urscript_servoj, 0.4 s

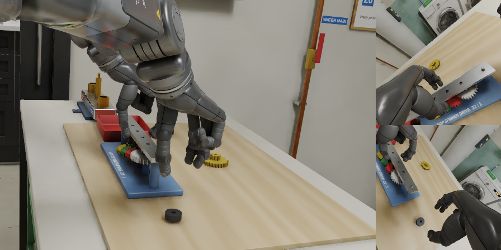R joints 119 66 -124 122 74 -44 33, 439 -230 111, 0 0 -100, 87 50 0, 49, tips 15 15 124, 24 79 125, 7 79 125, -10 40 66, -22 39 60. L joints 109 15 -114 113 59 -73 109, 440 -9 89, 0 -2 -100, -100 -1 0, 37, tips 15 -20 125, 24 -73 126, 6 -73 125, -10 -42 57, -22 -41 51. Torso joints 299. Base. Camera 194 -827 355, 37 89 -28, 93 -36 10
servoj([2.0786, 1.1458, -2.1668, 2.1310, 1.2970, -0.7601, 0.5832]) # right
rq_move(126) # right
set_thumb([0.015, 0.015, 0.124]) # right
set_index([0.024, 0.079, 0.125]) # right
set_middle([0.007, 0.079, 0.125]) # right
set_ring([-0.010, 0.040, 0.066]) # right
set_little([-0.022, 0.039, 0.060]) # right
servoj([1.9042, 0.2534, -1.9889, 1.9773, 1.0302, -1.2700, 1.9010]) # left
rq_move(156) # left
set_thumb([0.015, -0.020, 0.125]) # left
set_index([0.024, -0.073, 0.126]) # left
set_middle([0.006, -0.073, 0.125]) # left
set_ring([-0.010, -0.042, 0.057]) # left
set_little([-0.022, -0.041, 0.051]) # left
set_torso([0.299])
set_base([0.000, 0.000, 0.0000])

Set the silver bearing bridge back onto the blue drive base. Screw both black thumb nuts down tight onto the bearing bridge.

servoj([2.0357, 1.1514, -2.1128, 2.0376, 1.6113, -0.7208, 0.0793]) # right
rq_move(125) # right
set_ring([-0.010, 0.040, 0.067]) # right
set_little([-0.021, 0.039, 0.059]) # right
servoj([1.9735, 0.3552, -1.9862, 1.9631, 1.1111, -1.2654, 1.8269]) # left
rq_move(128) # left
set_thumb([0.015, -0.015, 0.125]) # left
set_index([0.024, -0.078, 0.126]) # left
set_middle([0.006, -0.079, 0.125]) # left
set_ring([-0.010, -0.041, 0.065]) # left
set_little([-0.021, -0.039, 0.059]) # left
set_torso([0.300])
set_base([0.000, 0.000, -0.0001])
